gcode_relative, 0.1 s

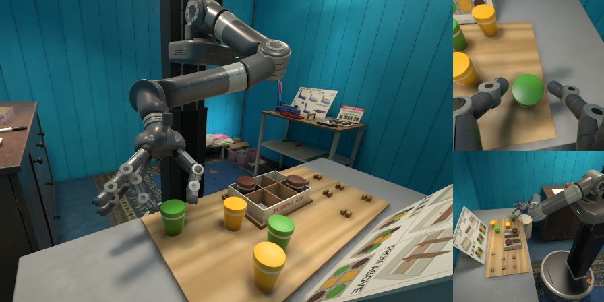R 529 -385 88, 75 -17 -64, -22 -98 0, 58, tips 0 -42 176, 30 125 157, 0 39 178, -30 125 157. Base. Camera 880 -559 341, -70 63 -34, 65 76 8

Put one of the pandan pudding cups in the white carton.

G91 G1 X0.4 Y-0.2 Z-2.1 A0.0 B0.0 C0.0 S50.0
M100 (middle) 0.0 -1.0 -0.5
